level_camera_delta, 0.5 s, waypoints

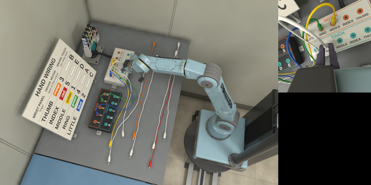R -72 1210 732, -59 76 28, 43 0 90, 10. Base. Camera 1296, 1 90 43, 100 -1 0

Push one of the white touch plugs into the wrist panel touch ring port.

R499504499500500499490
